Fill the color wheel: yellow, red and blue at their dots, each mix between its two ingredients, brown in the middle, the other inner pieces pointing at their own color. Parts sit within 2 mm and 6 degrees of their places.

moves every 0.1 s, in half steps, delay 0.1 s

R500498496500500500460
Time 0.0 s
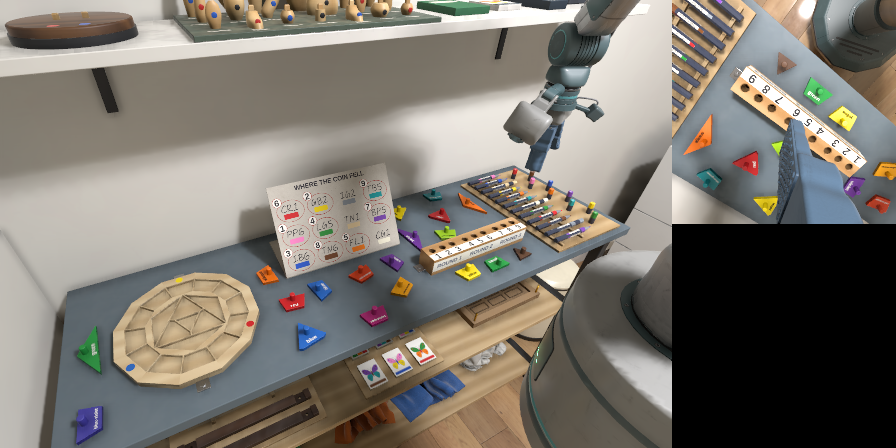C536 R613600441500600500433500425090e614463378

R505490488500500500460
R511476473500500500460
R518464459
R522460451500500500460
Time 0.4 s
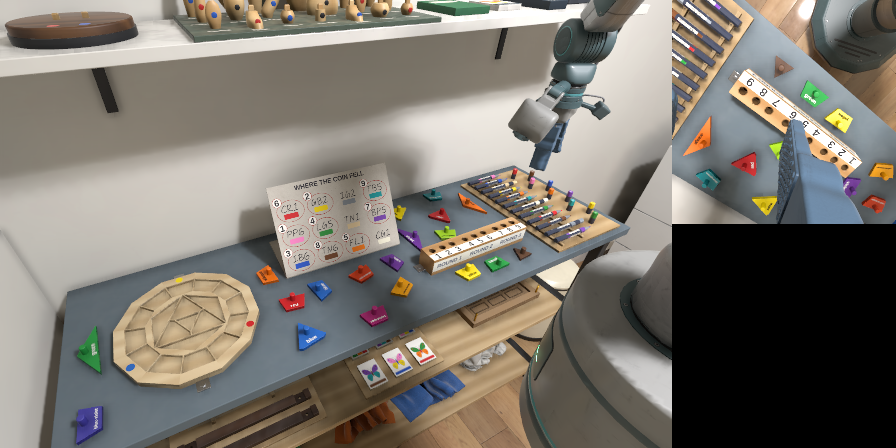C536 R615596437500600501433500425051e615460373

R520464457500500500471
R516472469
R509484480
hold
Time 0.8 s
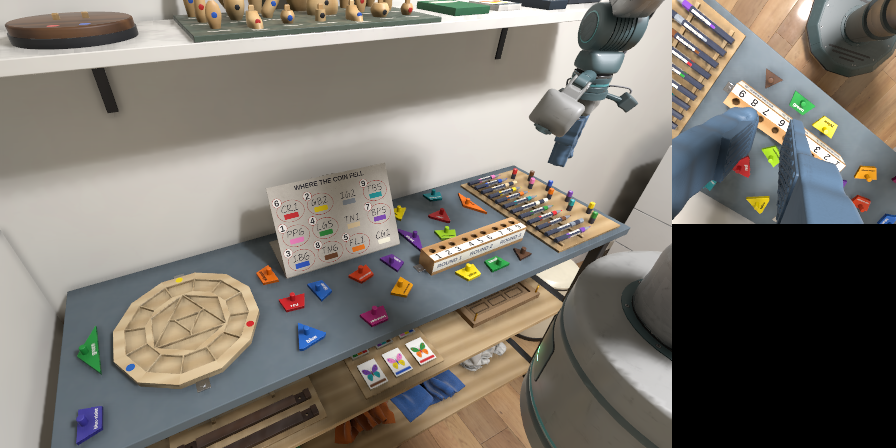C536 R619590430500600501433500425022e616457365

hold
hold
hold
R500496496
R500494494
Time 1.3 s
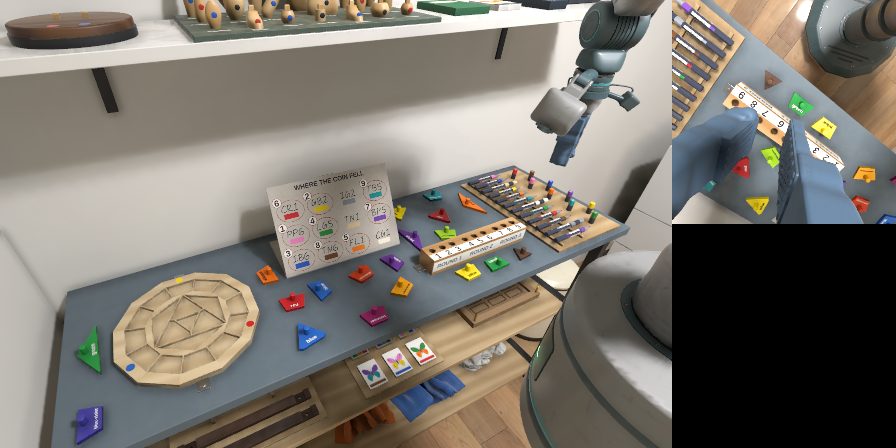C536 R619590430500600501433500425022e616456365

hold
R500496494
hold
hold
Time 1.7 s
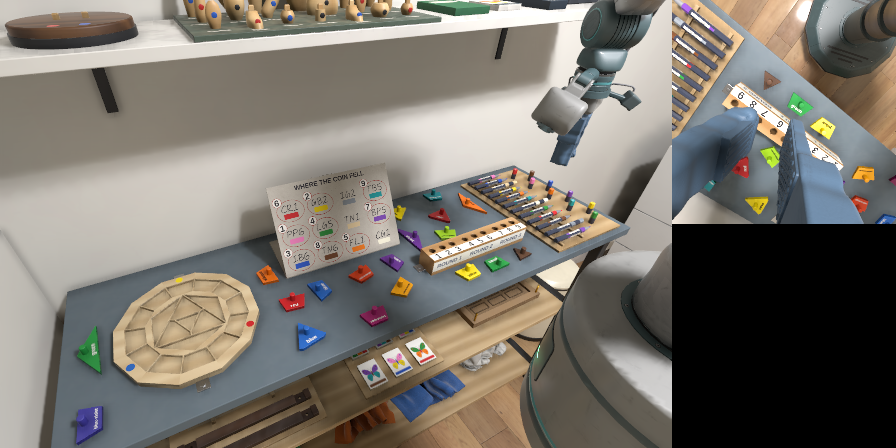C536 R619590430500600501433500425022e616456364

hold
B504506500
B511516500
B519528500
B526538500
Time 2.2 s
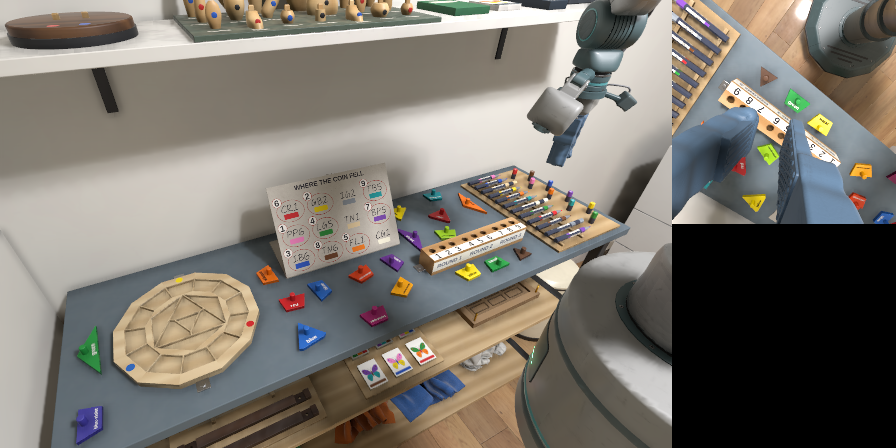C536 R614590428499600500433500425022e613456363

B531546500
B534550500
B535550500
B533547501
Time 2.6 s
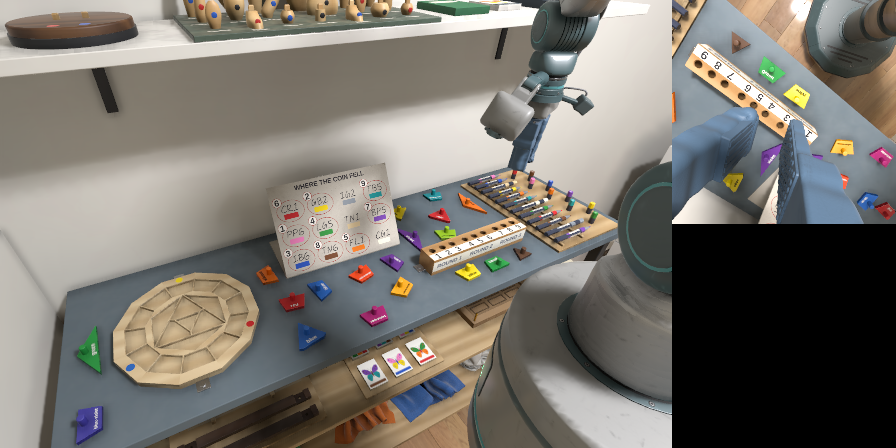C536 R590590422500600501433500425022e591456357

B528541501
B522532500
B514521500
hold
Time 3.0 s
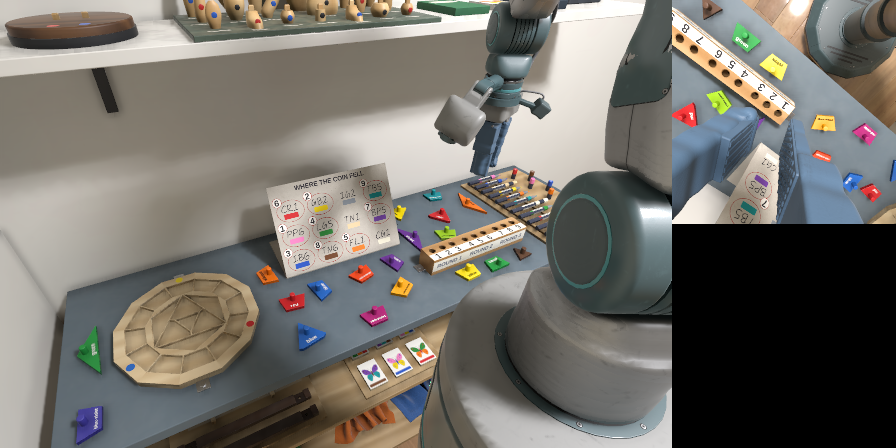C536 R571589417500600501433501425022e569456352

hold
hold
hold
hold
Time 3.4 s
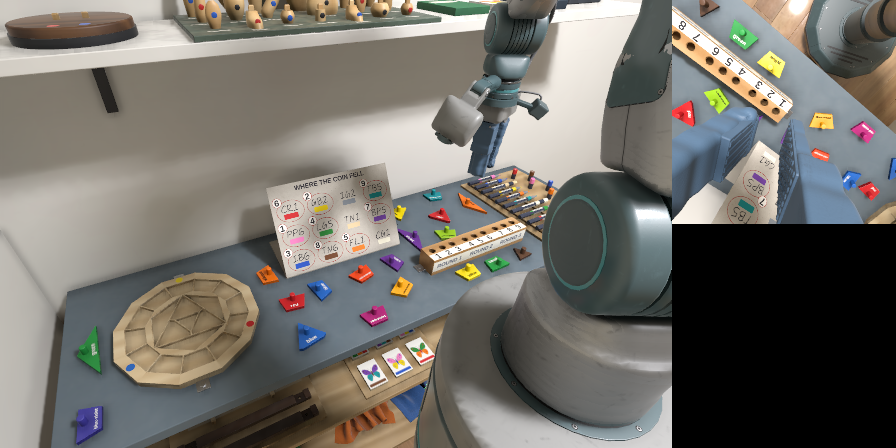C536 R571590418500600501433500425022e569456352

hold
hold
hold
hold
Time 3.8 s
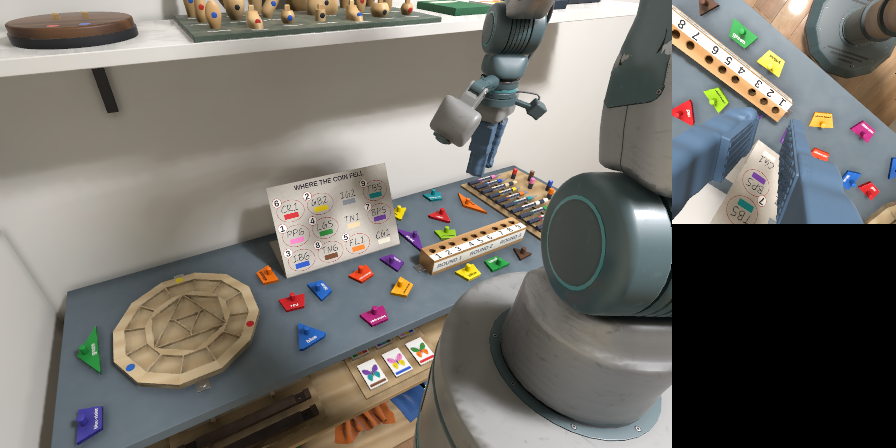C536 R571590418500600501433500425022e568456352

R500504496e500508502
R500516496e500518502
R500528496e500532502
R500536498e500540502
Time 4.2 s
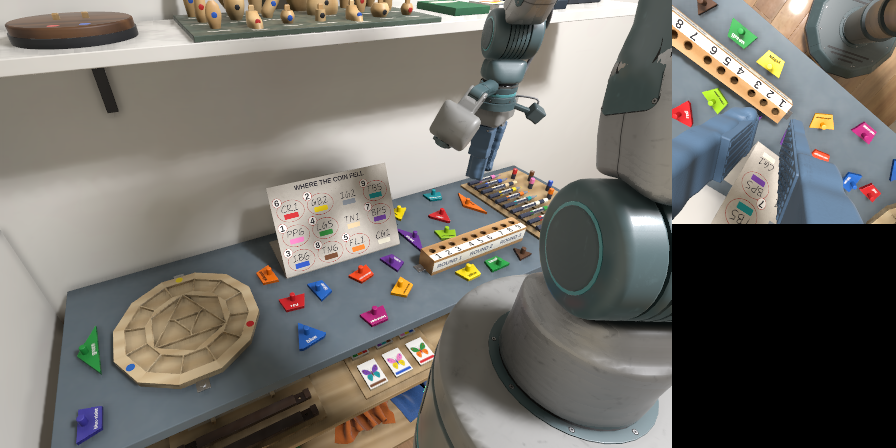C536 R571592417500600500433500425022e569458352

R500546498e500546506
R500552498e500548510
R500550496e500546508
R500540496e500542502
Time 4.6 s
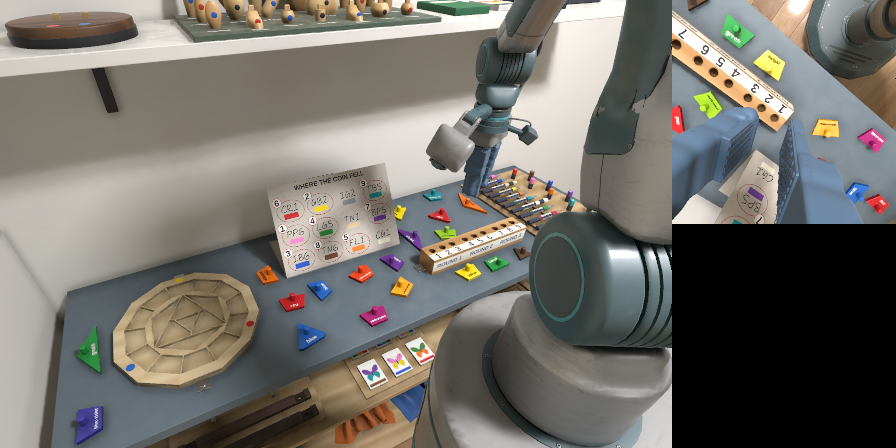C536 R571603418500600500433500425022e569467353

R500536496e500540500
R500534498e500540500
R500538498e500542502
R500540498e500544502
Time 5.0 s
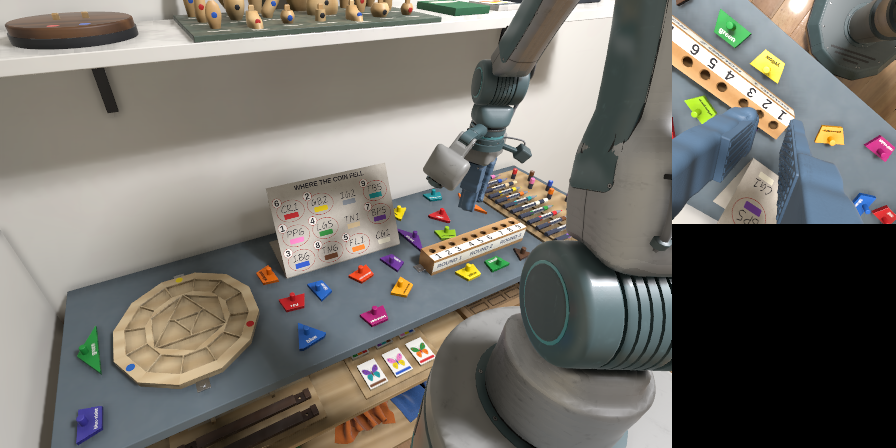C536 R571612418500600501433500425022e569478353

R500542496e500544502
R500538496e500542500
R500538498e500542500
R500540498e500544502
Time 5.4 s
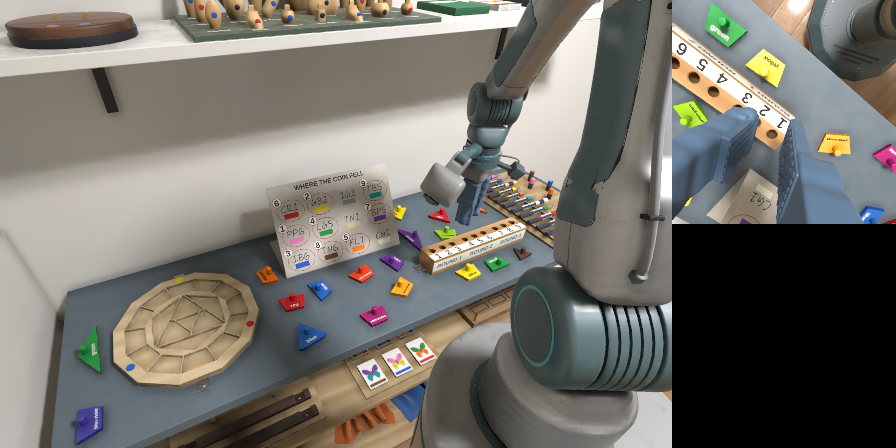C536 R571620417500600500433500425022e569485353

R500540498e500544502
R500540496e500542502
R500538496e500542500
R500538498e500542500
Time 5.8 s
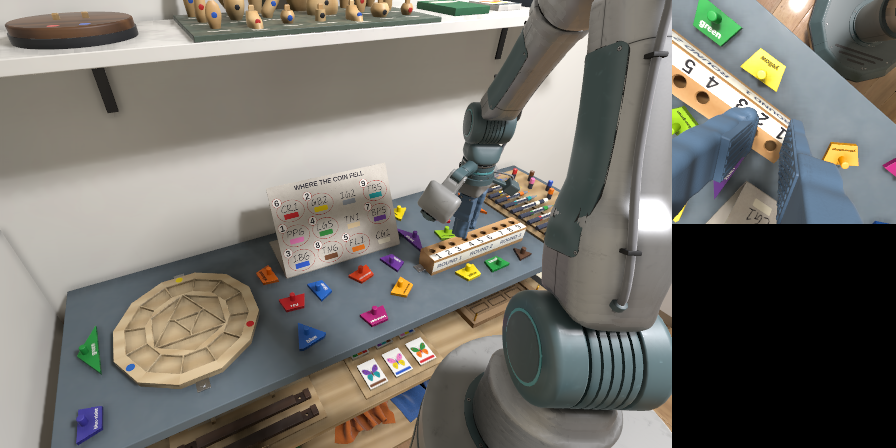C536 R571630417500600500433500425022e569494353

R500536498e500542498
R500528498e498540492
R500516496e498526494
hold
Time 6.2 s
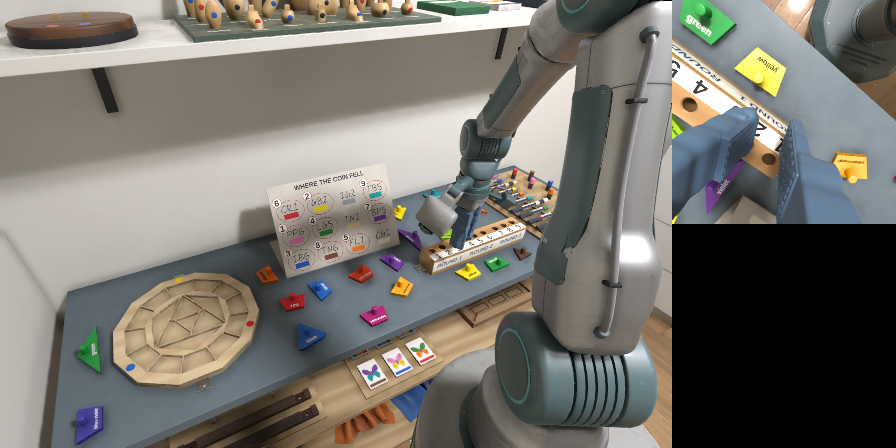C536 R571637418500600501433500425022e569502352

R500498498
hold
hold
hold
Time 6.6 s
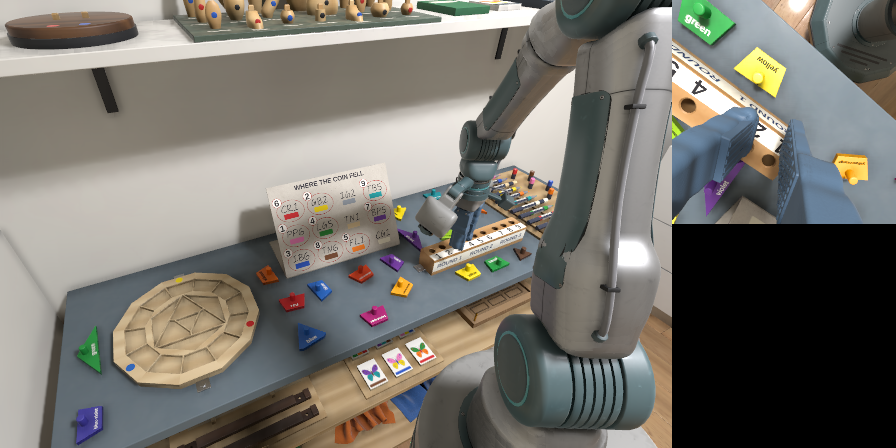C536 R571637418500600500433500425022e569504352

R508506496498508500500
R516514499496518498500
R520518499496526498500
R522520499494530498500
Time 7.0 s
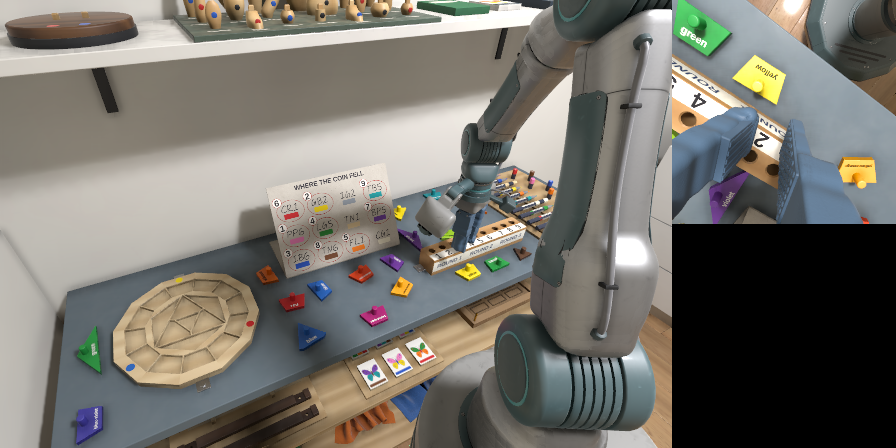C536 R573639418500600498427499431022e569504354

R522520497494532496500
R522520499492534496500
R520518497494532498500
R518518499494530500500
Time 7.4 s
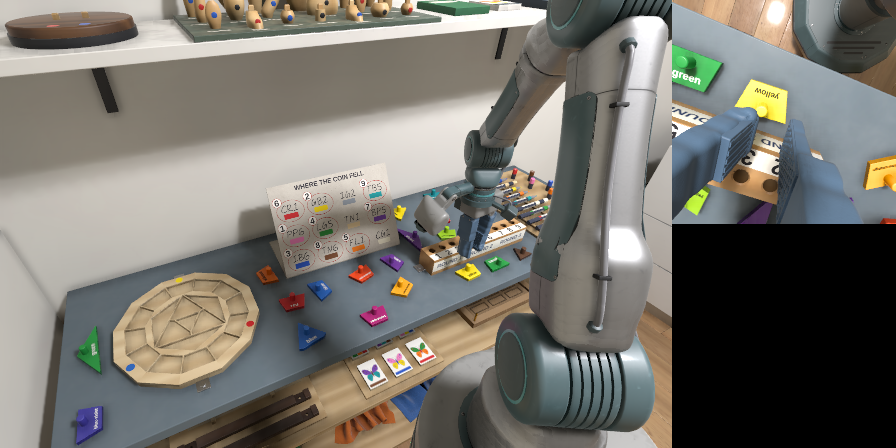C536 R578644418502600493413498451022e571507360

R516516497496524500500
R512514499496518500500
R508510498498512500500
R506508498498508498500
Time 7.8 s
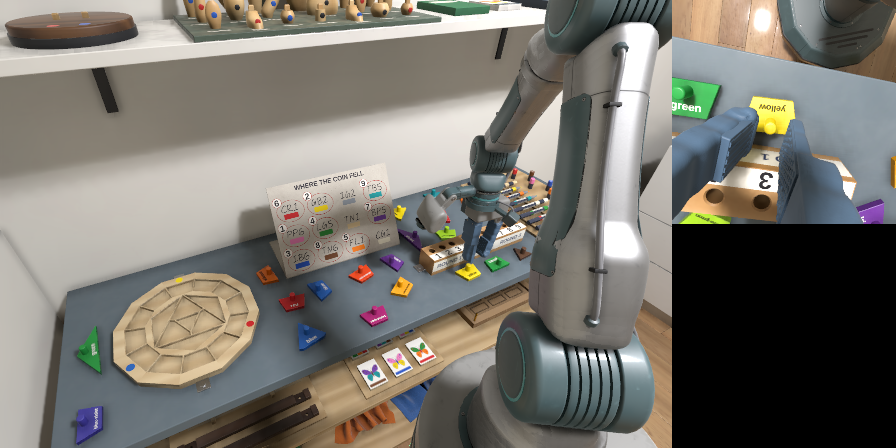C536 R581648418500599489406496467022e573510365

R504504496500504498500
hold
hold
hold
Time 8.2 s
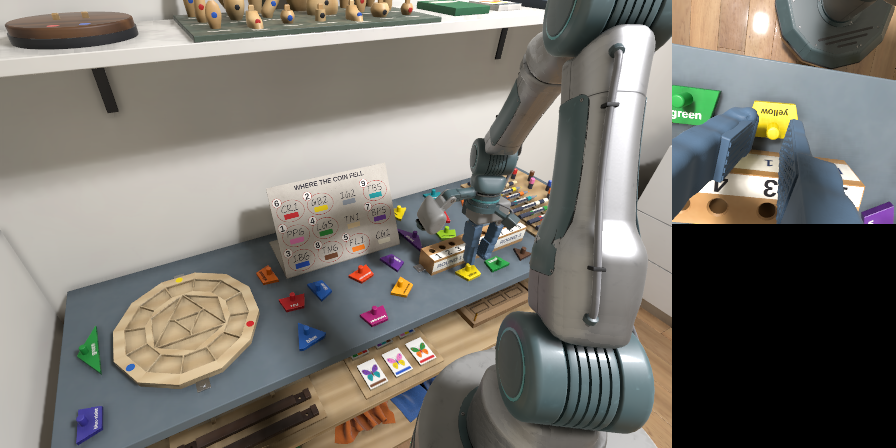C536 R581649418500599489405497469022e574511366

R498518498
R496538498
R498544498
R500534496
